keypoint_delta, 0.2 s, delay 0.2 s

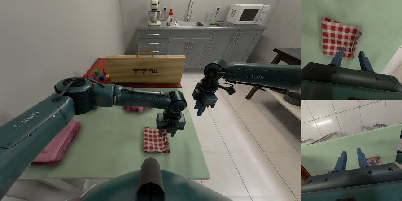R 223 407 370, -1 100 0, 0 0 -100, 30. L 74 485 291, -6 100 0, 100 6 0, 44. Base. Head 0 43. Camera 1348, 0 68 73, 100 0 0

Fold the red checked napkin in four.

R500500500 L464463500522497500509505500
